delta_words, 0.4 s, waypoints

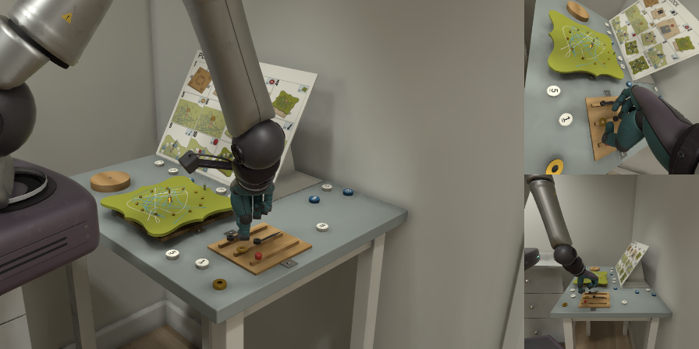R -28 462 882, 0 100 0, -10 0 100, 12, tips 17 28 107, 17 67 108, 6 43 74, -10 40 66, -22 39 60. Base. Camera 507, 1 37 93, 100 -2 0

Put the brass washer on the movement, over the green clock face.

R right 3 down 36 near 3 cw 1 close 1t500499499i500500500m500500500r500500500l500500500 B500500500
